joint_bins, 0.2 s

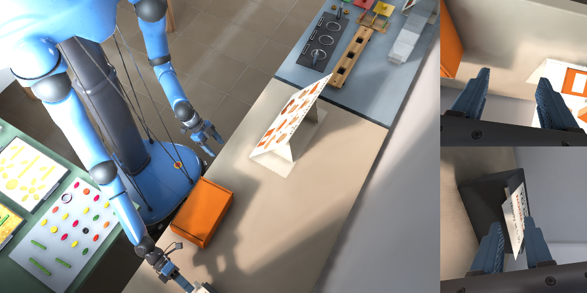R joints 20 20 44 118 -21 -34, 698 -368 79, 97 -2 -26, 25 -1 97, 28. L joints -29 -20 120 -25 -68 40, 423 128 131, 64 10 -77, -15 99 0, 60. Torso joints 731. Base. Camera 940 -435 1507, -32 37 -87, 78 63 -2

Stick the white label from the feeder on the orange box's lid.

128 127 130 126 128 130 0 128 127 129 128 128 128 162 128 128 128 128
